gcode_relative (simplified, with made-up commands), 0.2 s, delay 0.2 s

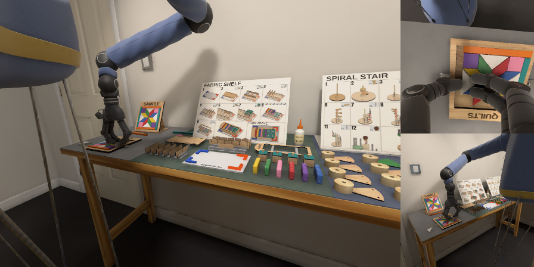R 553 -15 16, 0 0 -100, 39 92 1, 13, tips 0 -20 159, 15 16 160, -15 16 160. Camera -227 -426 254, 96 4 -26, 2 -100 -5

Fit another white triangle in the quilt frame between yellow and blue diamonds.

G91 G1 X0.1 Y0.8 Z2.7 A0.0 B0.0 C0.0 S17.5
M100 (thumb) 0.0 -4.6 0.7
M100 (index) 0.0 4.0 0.6
M100 (middle) 0.0 4.0 0.6
